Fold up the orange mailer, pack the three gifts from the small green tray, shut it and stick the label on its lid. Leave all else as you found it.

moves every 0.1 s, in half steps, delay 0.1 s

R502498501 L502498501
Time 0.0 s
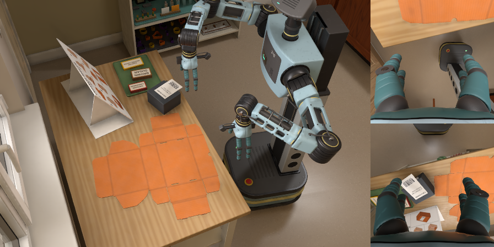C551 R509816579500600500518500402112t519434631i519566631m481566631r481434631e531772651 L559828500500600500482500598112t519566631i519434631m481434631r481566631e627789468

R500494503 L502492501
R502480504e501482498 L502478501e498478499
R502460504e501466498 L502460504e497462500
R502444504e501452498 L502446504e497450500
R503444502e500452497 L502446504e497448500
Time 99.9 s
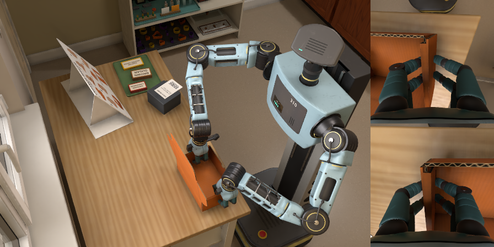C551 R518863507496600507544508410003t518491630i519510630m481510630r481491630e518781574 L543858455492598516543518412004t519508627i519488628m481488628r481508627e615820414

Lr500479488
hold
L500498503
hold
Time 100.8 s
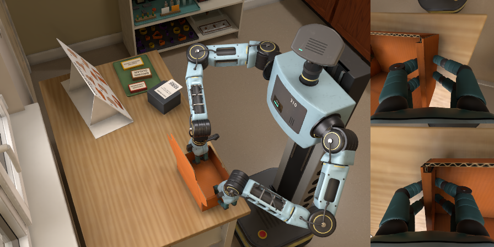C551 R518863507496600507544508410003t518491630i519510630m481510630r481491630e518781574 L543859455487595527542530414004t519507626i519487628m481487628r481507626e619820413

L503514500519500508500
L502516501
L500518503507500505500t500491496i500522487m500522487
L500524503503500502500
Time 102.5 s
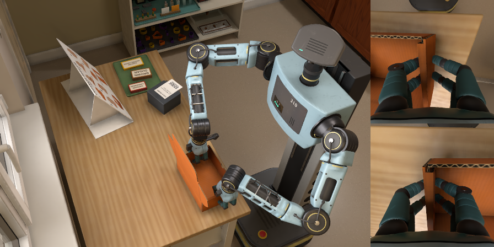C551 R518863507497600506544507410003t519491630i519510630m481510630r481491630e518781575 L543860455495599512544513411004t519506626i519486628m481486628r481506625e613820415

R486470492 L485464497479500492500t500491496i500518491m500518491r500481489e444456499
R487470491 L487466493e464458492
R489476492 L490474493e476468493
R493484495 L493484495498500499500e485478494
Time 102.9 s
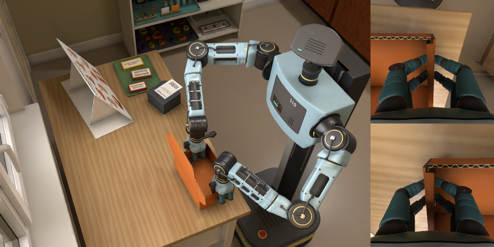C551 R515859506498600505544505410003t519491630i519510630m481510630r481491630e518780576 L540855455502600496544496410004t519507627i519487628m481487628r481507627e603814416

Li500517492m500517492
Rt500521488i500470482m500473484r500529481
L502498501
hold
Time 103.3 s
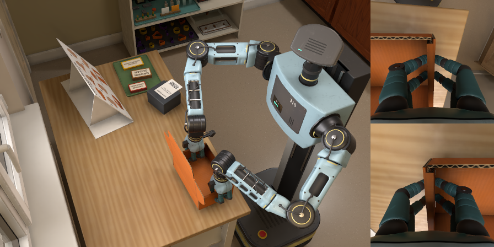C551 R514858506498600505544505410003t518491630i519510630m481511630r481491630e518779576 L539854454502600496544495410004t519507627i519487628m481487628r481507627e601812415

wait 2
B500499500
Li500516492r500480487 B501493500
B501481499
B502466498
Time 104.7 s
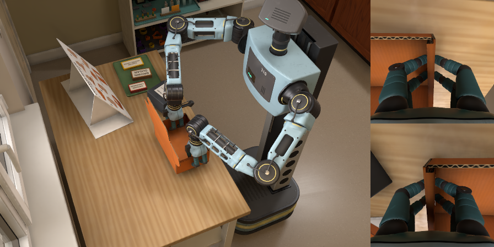C551 R492858549498600504543505410003t518491630i519510630m481511630r481491630e498779617 L516853497503600496543495410004t519507626i519487628m481487628r481507626e579812454

B501476499
hold
hold
hold
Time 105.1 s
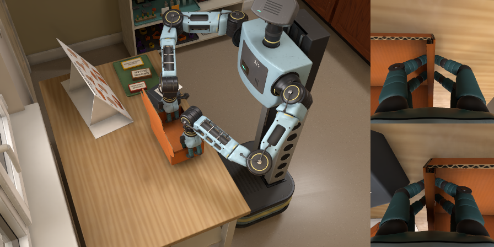C551 R488858557498600504542505409003t518491630i519510630m481511630r481491630e493779627 L512853505502600496543495410004t519507626i519487628m481487628r481507626e574812464

hold
hold
hold
hold
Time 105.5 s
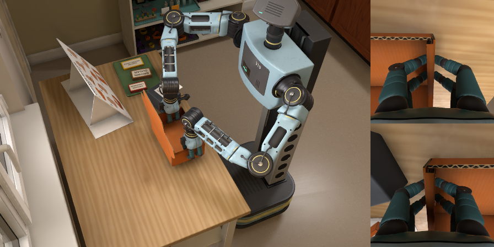C551 R489858556498600505542505410003t518491630i519510630m481511630r481491630e493779627 L513854504502600496543495410004t519507626i519487628m481487628r481507626e574812464

Lr500479486
hold
hold
hold
R499500492 L497500493
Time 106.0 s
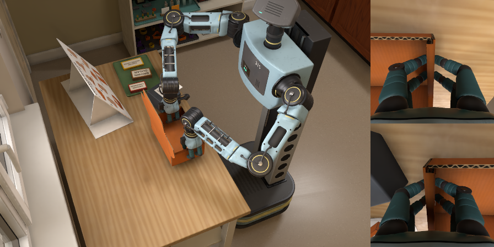C551 R489858556498600505542505410003t518491630i519510630m481511630r481491630e493779627 L513854504502600496543495410004t519507626i519487628m481487628r481507626e574812464

R496502482500502500500 L493502483500502500500
R492506470500504500500 L486506468500504500500
R490510463 L484512461499506502500t500489494i500515494m500516493r500478485
R491518464499504502500 L482520463
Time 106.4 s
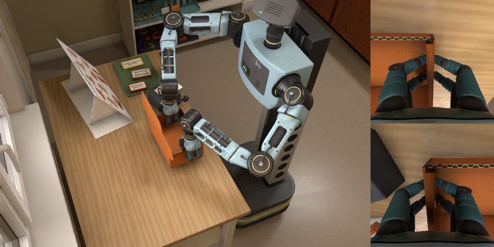C551 R488858553498600505541505409003t518491630i519510630m481511630r481491630e493780624 L511854501502600496542495409004t519507626i519487628m481487628r481507626e574811464

R494526471 L487526471497504500500
R496528482 L491528481
R498524489 L494524491
R499516494 L498516496500502500500
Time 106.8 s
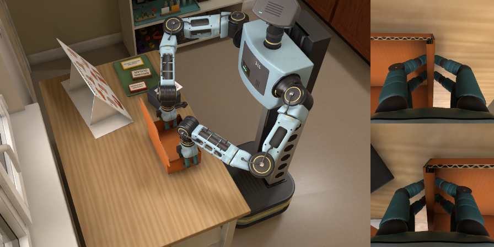C551 R486862549498600505540505408003t518491630i519510630m481511630r481491630e493782619 L509858496502600495540495409004t519507626i519487628m481487628r481506626e575811463

hold
hold
R501504498500502500500
Rt500521489i500470481r500529482
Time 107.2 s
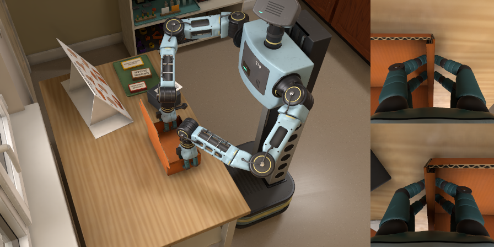C551 R486863548498600504540505408003t518491630i519510630m481510630r481491630e493783618 L509860496502600496540495408004t519507626i519486628m481487628r481507626e575811463

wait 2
R500502500t500511495i500484492m500485493r500515492 L500498503t500494497i500508497m500508497r500488493
R500500500t500500499i500501500m500501500r500500499 L500496503t500499500i500499500m500501500r500501500
R500496500t500498500i500502500m500502500r500498500 L500494503t500502500i500498500m500498500r500502500
R502490501t500497500i500504500m500504500r500497500 L502488501t500504500i500496500m500496500r500504500
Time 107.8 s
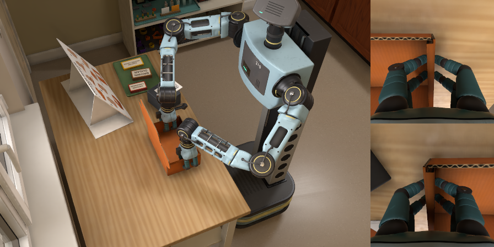C551 R486863548498600505539505408006t518489630i519511630m481512631r481489631e494783618 L509860496502600496540495408006t519508627i519485629m481486629r481508627e575811463

R505466503t500490500i500510500m500510500r500489500 L506468502t500511502i500491501m500491501r500511502
R507438510t500475500i500522500m500522500r500474499 L514442500500502500500t500515503i500490502m500490502r500515503
R507406525t500469501i500532501m500532501r500467500e497452535 L523414492505512503500t500512503i500493502m500493502r500513503e509462470
R501388547t500474500i500527500r500473500e502442556 L532398479510526507500t500507502m500496501r500508502e528446451
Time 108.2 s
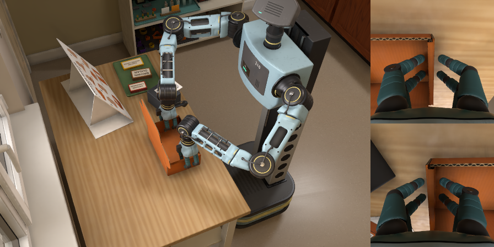C551 R486858549498600504539505408038t518472631i519526631m481526631r481473631e493781619 L509854496502600496539495408027t519521629i519477630m481477630r481520629e575810462

R482396580500504500500m500517500 L539400459521548515500i500498501m500498501e560442437
R462418615498506499500 L541412443530568519500t500502501r500502501
R445440642498508499500 L531424433533584529500
R436454658498508499500 L512428432533590536500
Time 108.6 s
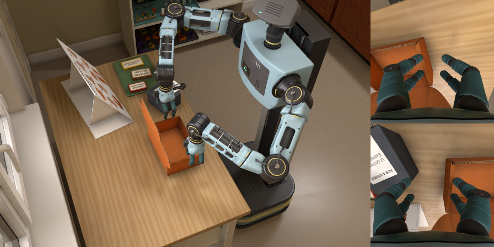C551 R483842562498600503537504407079t518452631i519547631m481547632r481453631e494773632 L515839489494599508513509401035t519525631i519475631m481475631r481525631e583802453

R433462666500508497500 L489428436528590547500
R430464669500508497500 L470426439526588553500
R429464668500510497500e565496605 L459426441524586559500
R428464670498510499500 L453426442523586561500
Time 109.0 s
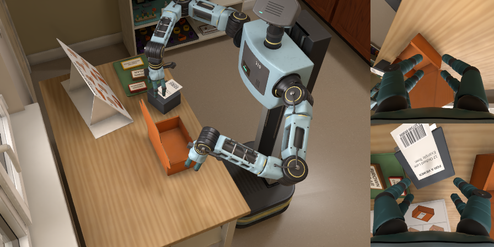C551 R471835587499600502533502406080t518452631i519548631m481548631r481452631e502772654 L513827480480593531460521411035t519526631i519474631m481474631r481526631e596797448

R429464668498510499500 L452428443523584561500
R432468668500508500500 L452430446523582561500
R437488657500508500500 L459440454519570553500
R443516641 L468452465516556543500
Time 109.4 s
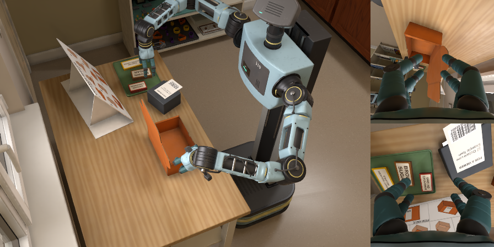C551 R460830614500600500529500404080t518452631i519548631m481548631r481452631e512772668 L505815471471578555419511442035t519526631i519474631m481474631r481526631e594797448

R455564611500504500500 L482470480510534527500
R468606583
R479618556502502501500e492518497 L500496497501506506500
R488606538e490514493
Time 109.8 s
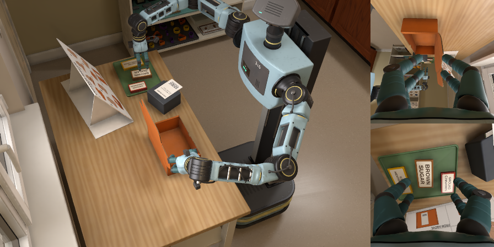C551 R452840631501600499527499404080t518452631i519548631m481548631r481452631e516775672 L501810467472570565408501460035t519526631i519474631m481474631r481526631e587797450

R495570521
R500538510
hold
hold
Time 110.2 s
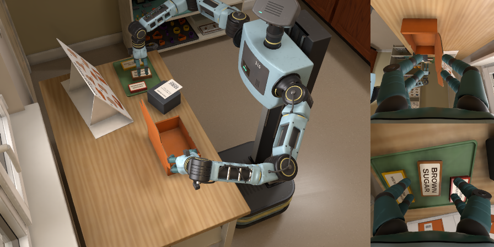C551 R451851634500600500526500403080t518452631i519548631m481548631r481452631e515777671 L501810467472570565408500460035t519526631i519474631m481474631r481526631e587797450

hold
hold
R502498501
hold
L506498499
R501498498
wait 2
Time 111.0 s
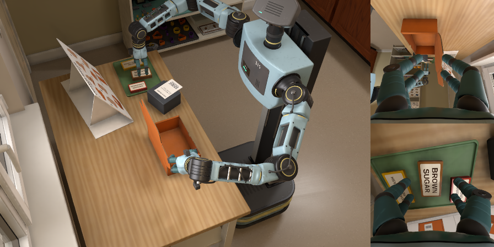C551 R451852634500600500526500403080t518452631i519548631m481548631r481452631e516777671 L502810467472570565408500460035t519526631i519474631m481474631r481526631e587797450

R503498500
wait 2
R502506501t500506500i500494500m500496499r500505500
R502518504
R501532506t500506500i500494500m500496500r500505500
R501542506500498500500t500506500i500495500m500495500r500505500
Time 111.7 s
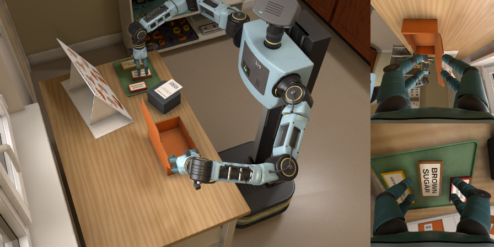C551 R451852634500600500526500403072t518456631i519544631m481545631r481455631e515777671 L502810467472570565408500460035t519526631i519474631m481474631r481526631e587797450

R501544506t500506500i500494500m500494500r500505500
R502542504t500506500i500495500r500505500
R503536502t500505500i500495500m500495500r500505500
R502526501t500505500i500495500m500495500r500505500
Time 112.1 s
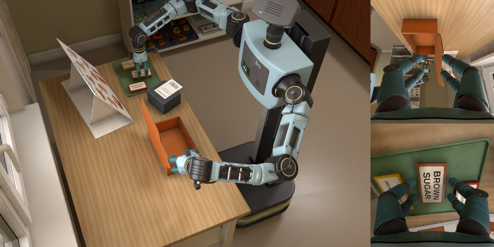C551 R450859635500600500527500404059t518463631i519538631m481540631r481460631e514779670 L502810467472570565408500460035t519526631i519474631m481474631r481526631e587797450

R503516500t500500501i500495500m500495500r500505500
Ri500500501m500495500r500505500
R503502500m500499500r500501500
Rt500506499i500494500m500495500r500506500
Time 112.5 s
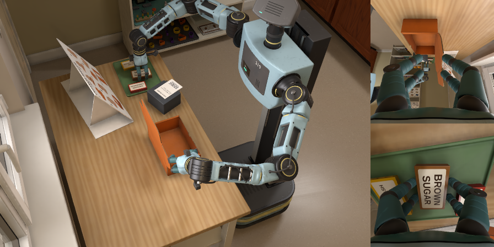C551 R450863635500600500527500404056t518464632i519536631m481536631r481464631e514780669 L502810467472570565408500460035t519526631i519474631m481474631r481526631e587797450

Rt500510498i500487498m500490499r500512499
Rt500511498i500484497m500485498r500516498
R503492500
R503476500
R501454498
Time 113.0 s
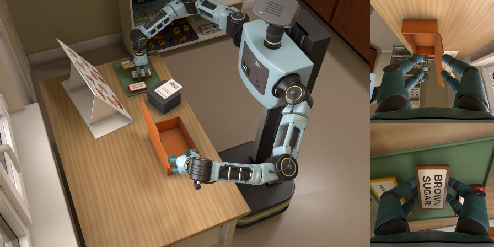C551 R451863635500600500527500404052t518466631i519535631m481535631r481466631e514780669 L502810467472570565408500460035t519526631i519474631m481474631r481526631e587797450

R500430500
R505412493
R510396480
R520392455500498500500
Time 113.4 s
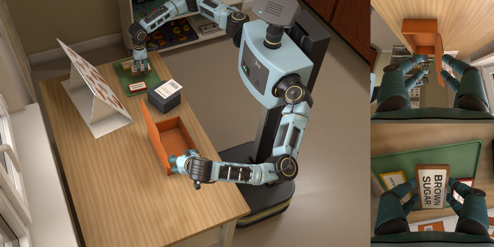C551 R451852635500600500527500404052t518466631i519535631m481535631r481466631e515778671 L502810467472570565408500460035t519526631i519474631m481474631r481526631e587797450

R530398423500496500500e493476493
R544420391500494500500e477476476
R553454364501494498500
R562482345501494498500
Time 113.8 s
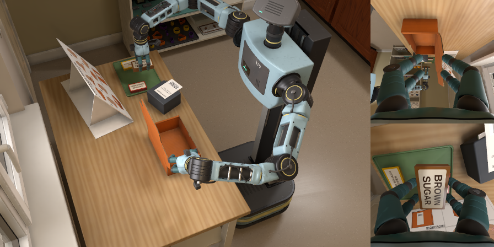C551 R455837622499600500529500404052t518466631i519535631m481535631r481466631e516775671 L502810467472570565408500460035t519526631i519474631m481474631r481526631e587796450

R564500335500494497500
R567508331498494499500
R568510330498494499500e434490406
R570512331497494500500e437490399
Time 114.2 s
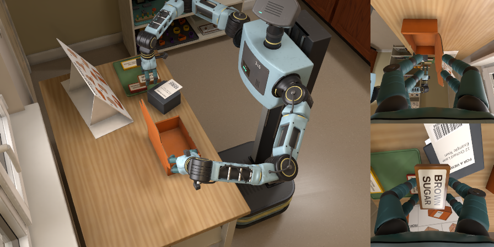C551 R465836596500600501532501405052t518466631i519535631m481535631r481466631e507773662 L502810467472570565408500460035t519526631i519474631m481474631r481526631e587797450

R570512331497494500500e441492386
R570510331497494500500e446496373
R570512331498494499500e454498361
R568510330498494499500
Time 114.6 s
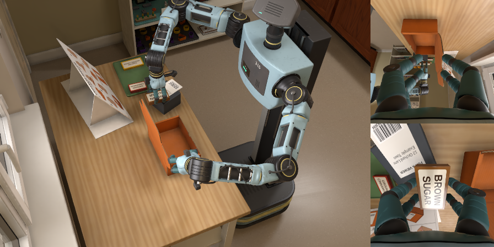C551 R476838570499600501535501406052t518466631i519535631m481535631r481466631e498772645 L502810467472570565408500460035t519526631i519474631m481474631r481526631e587797450

R569512328498494499500
R568512330497494500500
R570512331497494500500e507516340
R564510346496494499500e518514351
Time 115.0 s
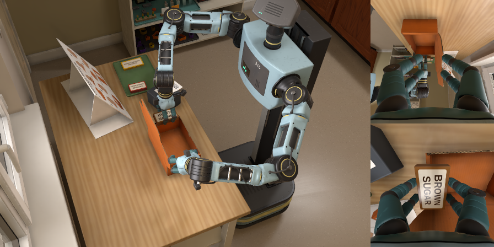C551 R486840542500600501538501407052t518466631i519535631m481535631r481466631e493772620 L502810467472570565408500460035t519526631i519474631m481474631r481526631e587797450

R555508372
R540506410497496500500
R523502450497498500500
hold
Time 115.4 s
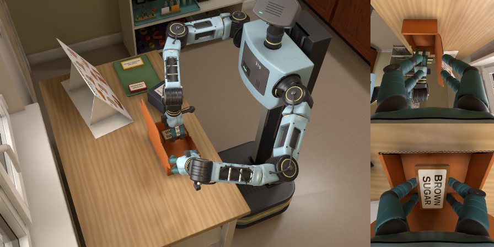C551 R494842522500600501540501408052t518466631i519535631m481535631r481466631e497774599 L502810467472570565408500460035t519526631i519474631m481474631r481526631e588796450

hold
hold
hold
R500520500
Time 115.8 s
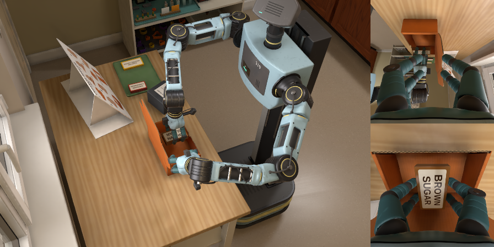C551 R495842521500600500540500408052t518466631i519535631m481535631r481466631e497775597 L502810467472570565408500460035t519526631i519474631m481474631r481526631e588796450

R497542500
R494574501500498500500
R493592500
R494596501e510546483
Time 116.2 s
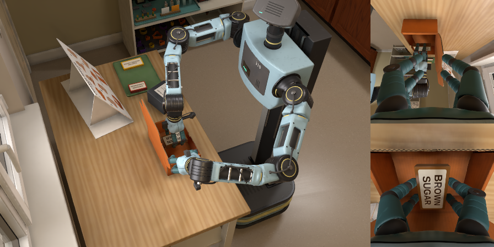C551 R494849520500600500541500409052t518466631i519535631m481535631r481466631e498778596 L502810467472570565408500460035t519526631i519474631m481474631r481526631e588796450

R496584502499498502500
R499560502
R499536502
R500518503
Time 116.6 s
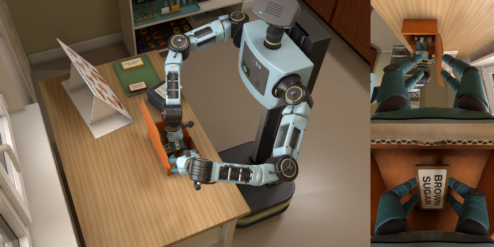C551 R493863520500600500541500409052t518466631i519535631m481535631r481466631e499784593 L502810467472570565408500460035t519526631i519474631m481474631r481526631e588797450

hold
hold
Rt500507499i500489498m500489498r500510498
R500496503t500502500i500496500m500496500r500504500
R503480502t500499500i500501500m500501500r500499500
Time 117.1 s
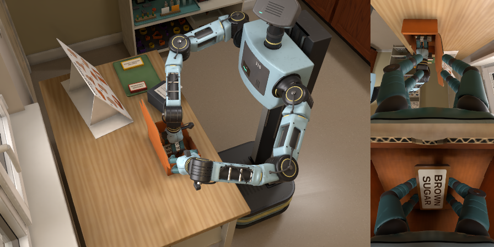C551 R493864520499600500542500409053t518466631i519535631m481535631r481466631e499786593 L502810467472570565408500460035t519526631i519474631m481474631r481526631e587796450

R502458504t500497500i500503500m500503500r500497500
R501422508t500495500i500505500m500505500r500495500
R500394520t500486500i500514500m500514500r500486500
R488392548t500488500i500511500m500511500r500488500e478442555
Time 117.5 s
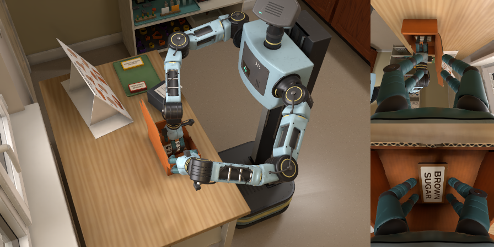C551 R493857521499600500542500409061t518461631i519539631m481539631r481462631e499783594 L502810467472570565408500460035t519526631i519474631m481474631r481526631e587797450

R473410582t500493500i500507500m500507500r500492500e475446583 Le497498500
R455438621e475460617
R444462647e481474636
R436476661e491484646
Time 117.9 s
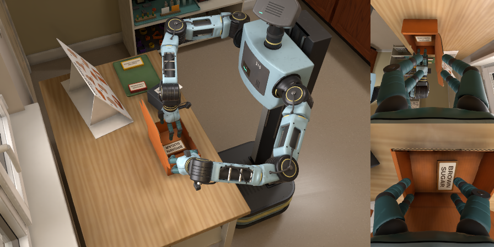C551 R489843533499600499542500409080t518452631i519548632m481548631r481452631e495774607 L502810467472570565408500460035t519526631i519474631m481474631r481526631e588796450

R434482667e504490646
R434484667e516494642
R434484667e529498639
R434484667e539498631
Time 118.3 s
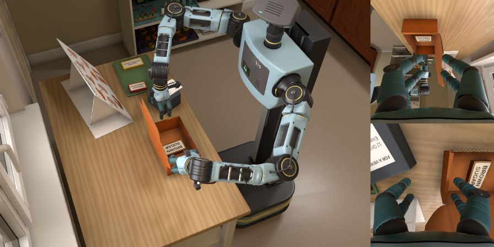C551 R478839559499600499542499409080t518452631i519548632m481548631r481452631e494772631 L502810467472570565408500460035t519526631i519474631m481474631r481526631e588796450

R433484669e545500619
R433484669e551500608
R433484669503502500500e551506593
R433486669e552506582
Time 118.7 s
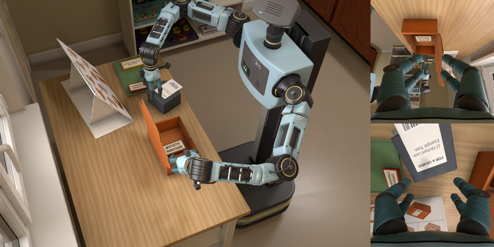C551 R467837586500600499542499409080t518452631i519548632m481548631r481452631e501772652 L502810467472570565408500460035t519526631i519474631m481474631r481526631e588796450

R433484669e552506572
R435484670e547502558
R436484668
R436484668
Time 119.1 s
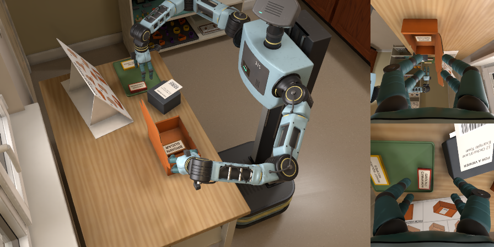C551 R455834612500600499541499409080t518452631i519548632m481548631r481452631e509773665 L502810467472570565408500460035t519526631i519474631m481474631r481526631e588796450

R436488665
R439502658
R445522645
R454564619
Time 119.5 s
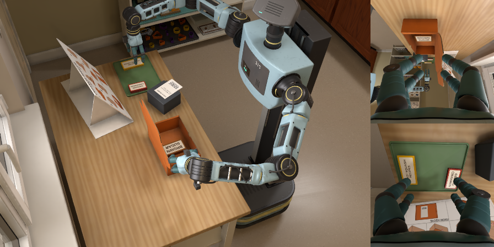C551 R445833638500600499541499409080t518452631i519548632m481548631r481452631e514774670 L502810467472570565408500460035t519526631i519474631m481474631r481526631e587796450

R465598593
R478610565
R485598546
R493566527
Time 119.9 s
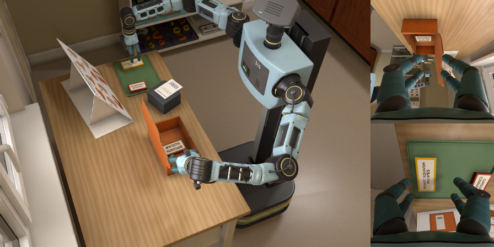C551 R438847652500600499541499409080t518452631i519548632m481548631r481452631e513777668 L502810467472570565408500460035t519526631i519474631m481474631r481526631e587796450

hold
hold
hold
hold
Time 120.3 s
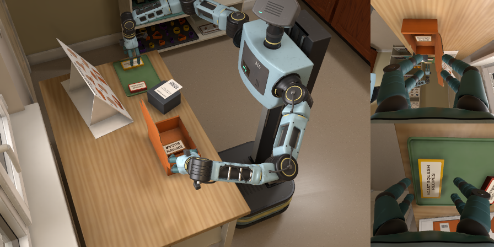C551 R438854655500600500541500409080t518452631i519548632m481548631r481452631e511779667 L502810467472570565408500460035t519526631i519474631m481474631r481526631e588796450

R502508501500502500500t500505500i500496500m500496500r500504500
R502520501
R502532501500504500500t500505500m500496500e491504489
R503540502t500505500i500496500m500496500r500504500
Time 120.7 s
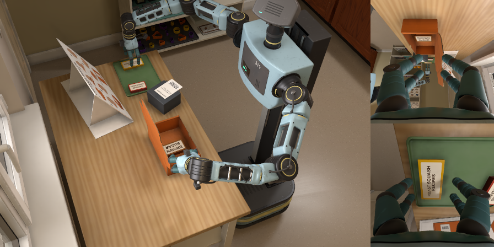C551 R438855655500600500540500408073t518456631i519545632m481545631r481455631e511780667 L502810467472570565408500460035t519526631i519474631m481474631r481526631e587796450

R503540502t500505500m500496500r500504500
R503534502500502500500t500505500i500496500m500496500r500504500
R502526501t500505500i500496500m500495500r500504500
R502518501t500505500i500496500m500495500r500504500
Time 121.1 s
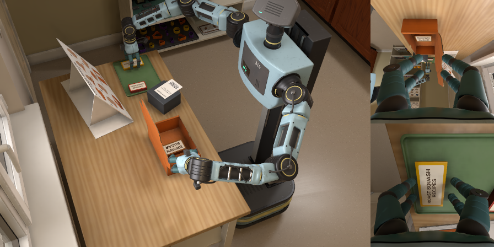C551 R438862655500600500539500408064t518462631i519542632m481541631r481459631e510781665 L502810467472570565408500460035t519526631i519474631m481474631r481526631e587796450

Rt500505500i500496500m500495500r500504500
Rt501500500i500496500m500495500r500504500
Rt500499500i500495500m500495500r500505500
Rm500500499r500505500
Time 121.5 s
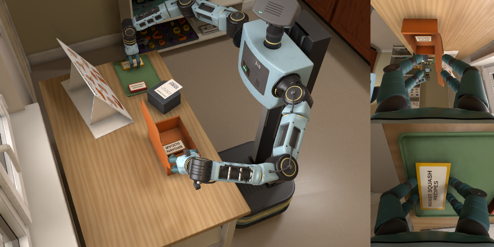C551 R438864655500600500539500408057t519465631i519538632m481536631r481463631e509782664 L502810467472570565408500460035t519526631i519474631m481474631r481526631e588796450

Ri500500499m500501500r500501500
Rt500504499i500495499m500494499r500505499
R503490500t500508499i500489498m500488499r500511498
R503476500t500510498i500484497m500484497r500515497
R504452498i500485498
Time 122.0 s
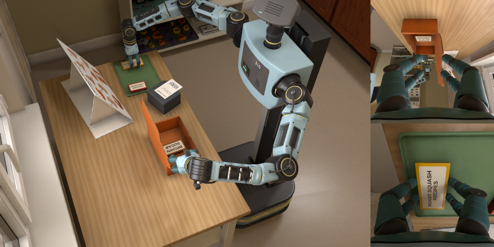C551 R438864655500600500539500408054t518466631i519536631m481535631r481465631e509782664 L502810467472570565408500460035t519526631i519474631m481474631r481526631e587796450

R503428495m500485498
R510406483
R518392461
R532394432
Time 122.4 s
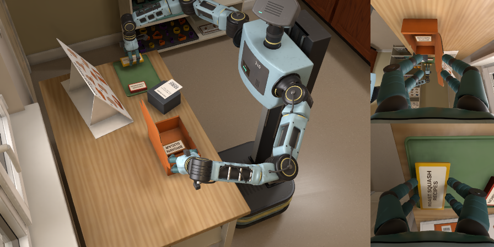C551 R438854654500600500539500408052t518466630i519535631m481534631r481466631e511779667 L502810467472570565408500460035t519526631i519474631m481474631r481526631e588796450

R548410399
R560436371e505480503
R568466350e496482492
R575486337
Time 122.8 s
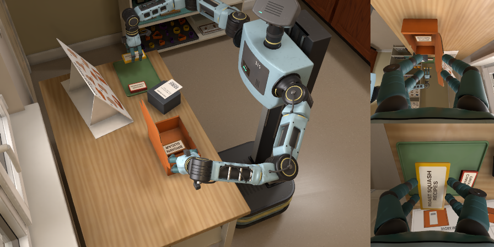C551 R444839641499600500539500408052t518466630i519535631m481534631r481466631e515775671 L502810467472570565408500460035t519526631i519474631m481474631r481526631e587796450

R578500332498498499500
R580502331
R581504329
R581504329
